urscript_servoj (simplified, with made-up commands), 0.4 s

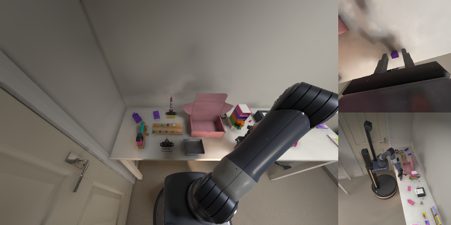R joints 49 49 96 0 35 -46, 336 -319 26, 0 0 -100, -6 -100 0, 40. Torso joints 529. Base. Head 0 49. Camera 19 152 752, 66 0 -75, 0 -100 0
servoj([0.8588, 0.8613, 1.6786, 0.0026, 0.6056, -0.7964])
rq_move(162)
set_torso([0.529])
set_base([0.000, 0.000, 0.0000])
set_head([0.0010, 0.8491])

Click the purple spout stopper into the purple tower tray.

servoj([0.8590, 0.8608, 1.6798, 0.0025, 0.6042, -0.7966])
rq_move(255)
set_head([0.0040, 0.8498])
